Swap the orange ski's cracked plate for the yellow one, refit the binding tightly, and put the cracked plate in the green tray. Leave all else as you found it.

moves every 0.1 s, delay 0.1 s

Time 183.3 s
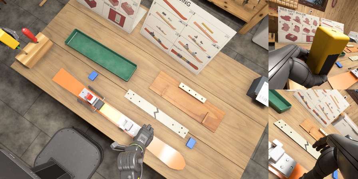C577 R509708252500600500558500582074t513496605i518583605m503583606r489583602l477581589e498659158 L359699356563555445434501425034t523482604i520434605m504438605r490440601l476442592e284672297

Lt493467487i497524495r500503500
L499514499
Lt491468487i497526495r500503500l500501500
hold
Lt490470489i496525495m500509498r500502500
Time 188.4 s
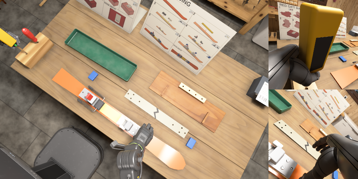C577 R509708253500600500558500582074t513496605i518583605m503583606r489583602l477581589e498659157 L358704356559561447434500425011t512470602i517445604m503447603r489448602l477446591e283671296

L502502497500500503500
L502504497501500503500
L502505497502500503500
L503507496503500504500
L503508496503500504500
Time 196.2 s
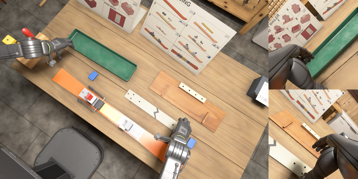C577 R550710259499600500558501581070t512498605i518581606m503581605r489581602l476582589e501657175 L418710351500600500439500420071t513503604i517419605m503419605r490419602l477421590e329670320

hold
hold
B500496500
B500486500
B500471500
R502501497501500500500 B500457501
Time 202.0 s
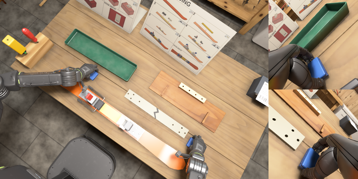C577 R576740241500600500557500582044t513512605i518568606m503568606r489560602l477562592e530667161 L445741332500600500440500420044t512487605i518431605m504430605r490438602l477436592e357683299

R474462504t501525494i499483497m500488497 L499480499t503472492i499521496m500511498
R454472508t501524494i500484497 L499475499t503473493
R437485512 L498473494t502473493i499520497
R429493514t502528493i500483497 L496475484t502471492i499521496
R425497514t502533491i500481496m501488497 L494481473500499500500
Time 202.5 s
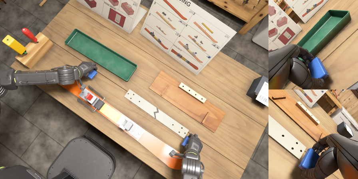C577 R562728244501600500557500582044t513510604i518567605m503568605r489559602l477562592e529662155 L444732331500600500440500420044t513487605i518431605m504430605r490438602l477437592e355679299

R424499514500500501500t502535490i500480496m501487497 L493488465t502469491i499522496m500511498e491495499
R424500514500501501500 L492494461t503468490e492495499
R424500515t503535490 L492498460500499500500t503467490i500523495m500512497
R425500515 L492499460
R425500515 L492500460499499500500t502467490
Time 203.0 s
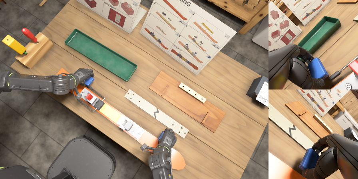C577 R532728250501600500558500581044t512511604i518567605m504568606r489559602l477562592e529661160 L442728317500600501441501419044t513487605i517431605m503430605r490438602l477437592e351678299

R427502513t504533491 L492502462499499500500
R432505512e496500543 L493505466e500503499
R447506509t504532491i499481496m500487497 L494507474e501500500
R468504506 L497505484
R485502502 Lt502468491i500522496m501511498
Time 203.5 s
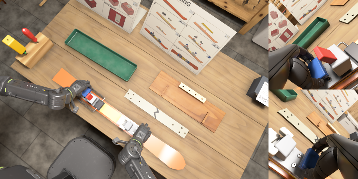C577 R507729255501600500558500581044t513511604i518567605m504568606r489559602l477562592e529661173 L439729304501600500442501419044t512487604i517431605m503431605r490438602l477437592e350679298

hold
Rt502531492
hold
hold
hold
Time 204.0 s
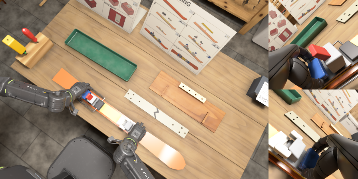C577 R503730256500600500558500582044t513511604i518567605m504568606r489559602l477562592e528661176 L439730303500600500441500419044t512487605i518431605m504430605r490438602l477437592e350679298

R500500499
R501500499i499482497m500488497
Lt504469491i499521496
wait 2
R498502500499500499500 L500502497501498501500
R498504501497500498500 L501504496502496501500e510499502
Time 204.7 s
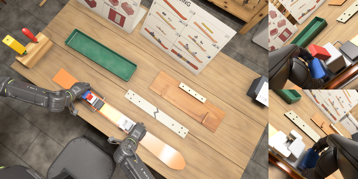C577 R504730256500600500558500582044t513511604i518567605m503568606r489559602l477562592e528662175 L439730303500600500441500419044t513488605i518431605m504430605r490438602l477437592e350679298

R498505502 L501505496e510497502
R499505501 L501505497e508494502
R499505500 L500505499e504493502
R499505499 L500505499e503493502
R499506499 L500506499e505496501
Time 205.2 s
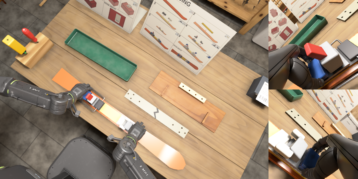C577 R503732257502600497558501582044t513511604i518567605m503568606r489559602l477562592e528662178 L439732302499600502444501417044t513488605i518431605m504430605r490438602l477437592e353677299

R500507499 L500507499e504496501
R500508499 L499508499
R500510499 L499510499
R500511499 L499511499t503468491i499522496
R500511499 L500512500t504466489i499523495m500512497
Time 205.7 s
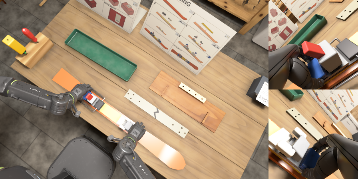C577 R503734257502600498558501582044t513511604i518568605m503568605r489559602l477562592e528663179 L439734302500600502444502417044t513487604i518431605m504430605r490438602l477437592e353675299

R500510499t502533491i499479496m500487497 L500511500499500501500
Rt503534490m500487498 Lt504465488i500522496m500512498
hold
hold
R500502499 L499502499
R500495499 L499495499
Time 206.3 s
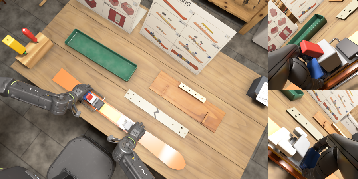C577 R503734257503600498558500582044t513511604i517568605m503568605r489560602l477562592e528663179 L439734302500600502444502417044t512487604i517431605m504431605r490438602l477437592e354676299

R500494499 L499494499
hold
Rt502531492i500482497m501489498
Rt502529493i500483497 Lt503466489m500511498
Ri500483497
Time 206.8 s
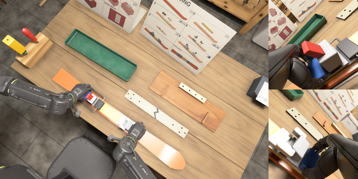C577 R503733257502600497558501582044t513511604i517568606m503568605r489560602l477562592e528663178 L439734302499600501444501417044t513487604i517431605m504430605r490438602l477437592e353675299

Rt501528494 Lt503467490i500521496
hold
Rt500515498i500492499m500494499 Lt501483497i500511499m500506499
R499498499t500500499i499500500m500499500 L500498499t499500500i499500500m500501500
R499497499t500499500i500501500m500501500r500501500l500501500 L500497499t500501500i499499500m500499500r500499500l500499500
R499495499t500499500i500502500m500502500r500502500l500502500 L500495499t500501500i500498500m500498500r500498500l500498500
R499489499t500499500i500502500m500502500r500503500l500503500 L499489499t500501500i500498500m500497500r500497500l500497500e501491501
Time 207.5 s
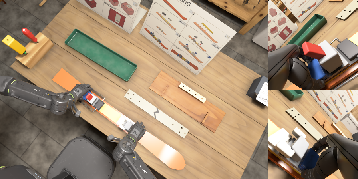C577 R503733257502600497558501582047t513509604i518569606m504569606r489560602l477562592e528663178 L439733302499600501444501417048t512490604i517430605m504430605r490438602l477436592e353675299

R500482499t500498500i500503500m500503500r500504500l500504500 L499482500t500502500i500497500m500497500r500496500l500496500e502484501
R506477499t500492500i500508500m500508500r500513500l500512500 L500469500t500510499i500492500m500492500r500488500l500491500
R518477499t500489500i500512500m500512500r500518500l500514498 L500453499t500513500i500487500m500488500r500484500l500487498e503455499
R531483499t500490500i500511500m500511500r500516500l500513497e502491482 L509447499m500489500r500485500l500489497e511444499
R542489500i500505500m500505500r500510500l500508497 L525450499i500496500m500495500l500493497e529435497
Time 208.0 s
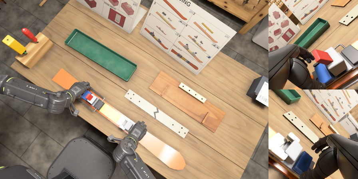C577 R505726257502600497558501582063t513502605i518578606m504577606r489573603l477575592e528660176 L439724302499600501444501417065t512498604i517421606m504421605r490426603l477426592e353668300

R548495499501500500500 L543463500i500502500m500501500e546448497
R550498499i500499500 L556478501l500499500e559466497
R551499499t500501500m500500499 L563489502500501500500e563486497
R550499500501500500500 L566496501e564497495
R550499500 L567498501l500499499e563503492
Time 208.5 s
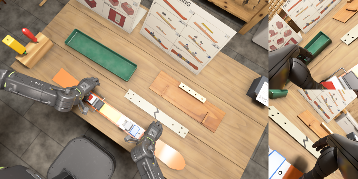C577 R526724257501600498558501582073t513496605i518582606m503582605r489582603l477583589e529659167 L458710302498600501444500417074t512504604i517418606m504418605r490417603l477419589e375649298

R549499500501500500500 L567499500500501498500l500498499e562507489
R550499499 L567500500e562509485
R549499499502500500500 L567501500500501498500l500500501e561515482
R549499500 L562508500l500500501e557521480
R549500500 L554520501500501499500
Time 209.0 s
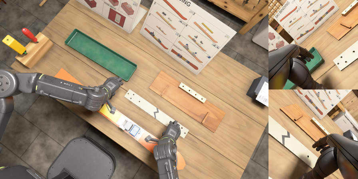C577 R546724256500600499558501582073t513497605i518582606m503583605r489582603l477583589e529660164 L486710303499600500443500418074t512504604i517418606m504418606r490417603l477417589e400653292

R546504500 L540533501
R541511500 L523545501
R531520500 L510552500l500499500
R518529500 L502555499
R507528500 L499547499
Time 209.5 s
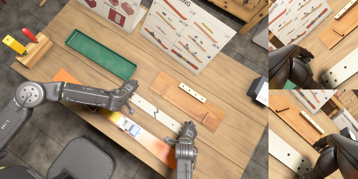C577 R563728256500600499558501582073t513497605i518583606m503583605r489582603l477583589e529664168 L499725303499600500443499418074t512504604i517418606m504418606r490417603l476417588e411665287

R501520500 L498530499500500499500
R499509499501500500500
hold
R498499499
hold
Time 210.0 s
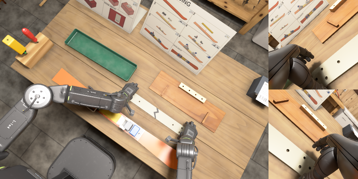C577 R565735256500600500558500582073t513497605i518583606m503583605r489582603l477583589e529666169 L499735303500600500442500418074t512504604i517418606m504418606r490417603l477417588e412670286

hold
hold
R498498500
R497498500
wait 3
R499513500t499503500i500499500m500497500r500498500l500498501 L498513500t500497500i500502500m500502500r500501500l500502501e505507497
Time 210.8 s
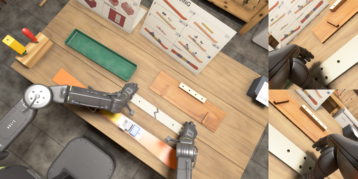C577 R564735257500600500558500582073t513497605i518583606m503583605r489582603l477583589e529666169 L499735303500600500442500418074t512504604i517418606m504418606r490417603l477417588e412670286

R499525500t499505500i500496500m500494500r500496500l500496502 L498525500t500495500i500504500m500504500r500503500l500504502e506511495
R499528500 L498527500t500495500m500504500e507514495
R499520500t500504500i500497500m500495501r500496500l500496502 L498520500t500495500i500503500m500505500r500504500l500504502
R499509499t500503500i500497500r500496500 Li500503500m500504500r500504500
Ri500497500m500498500 L498503499t500497500i500501500m500501500r500505500
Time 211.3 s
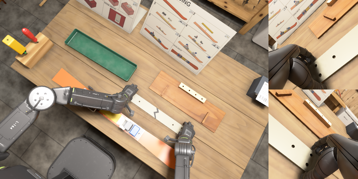C577 R565743257500600500557500582062t512502605i518578606m504576605r489578603l477578591e529669171 L499743303500600500442500418063t513498605i517422606m504423605r490421603l476422591e413673285

Ri500497500 Lt501485500i500507500m500504500
Rt500506500i500499500m500497500 Lt501475498i500512500m500508500
Rt501514500i500495500m500495500 Lt501476497i500512500
Rt501521498i500492500m500493499 Lt501487498i500507499m500507499r500506500l500507501
Rt501521498i500490500m500492500r500494500l500494501 Lt501490498i500509499r500508500l500509501
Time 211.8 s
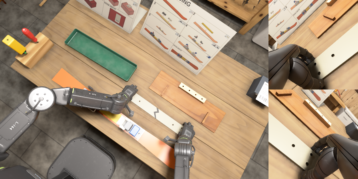C577 R564743256500600500558500582049t513511605i518572606m504573605r489575603l477577591e529670171 L499743302500600500442500418048t513487605i517428606m504427605r490426603l477425592e413674285

Rt501520496i500489499m500492499r500492500l500492501 Lt501484497i500513499m500507499
Ri500488499m500491499r500492500l500492500 Lt501481497r500501499
Rt502520496m500491499r501498499 Lt501479496i500514499m500507500r500501499l500502500
Rr501498499
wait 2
L499501500
R499499500 L499499500
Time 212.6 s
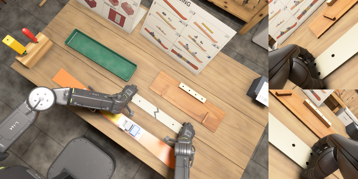C577 R565743257500600500557500582047t513511604i518571606m504571605r490571602l477567592e529670171 L499743303500600500442500418047t513488604i517429605m504429605r490428602l477433592e413674285

R499497500 L499498500
R499492500e500494501 L499492500500500500500
R498484499 L498485499
R497472499 L498472499
R496459500 L496460500
R488456507 L488456507
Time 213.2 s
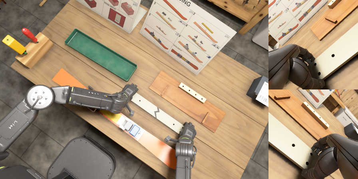C577 R565736257500600500558500582047t513511604i518571606m504571605r490571602l477567592e529666169 L499736303500600500442500418047t513488604i518429605m504428606r490428602l477433592e412669286

R474463519 L473464518
R459476531e496486523 L458476529500499500500e461483522
R449487540499499500500e494489533 L448487537e453488523
R444494543e492491539 L443494540e451491521
R443496543500499500500e490494540 L442497540t502481497i499513499m500507499
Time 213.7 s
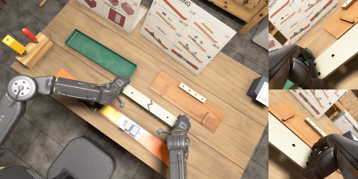C577 R550726268500600500557500582047t513511604i518571606m504571605r490571602l477567592e528661177 L484726314500600501443501418047t513488604i518429605m504428606r490428602l477433592e397662295

R443498542 L442498540499499500500
R443498542501499500500 L442499540
R443498542 L442499540
R443498543e479500548 L442499540500499500500e452499506
R444498543500499500500e476501548 L443499540500498500500t501479496
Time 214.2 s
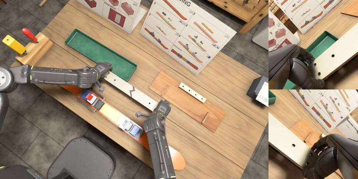C577 R528726286500600500556500583047t513511604i518571606m504571605r490571602l477567592e523660194 L462726331501600500444500417047t513489605i517429605m504429605r490428602l477433592e375662300

R444498543e472500548 L443498540
R444498542500498500500e469503548 L443498540
R444498542e466505546 L443498540500499501500
R444498542e462507546 L443498540
R444498542501499500500e458508545 L443498540500499500500
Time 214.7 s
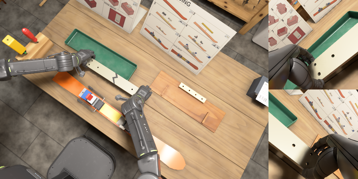C577 R506725304500600499555501584047t513511604i518571606m504571605r490571602l477567592e511661213 L439725348500600500445500416047t512488604i517429605m504429605r490428602l477433592e358662300

R453498534e463507536 L453498532
R470499521r499498500 L470499520501499500500
hold
hold
L501498498
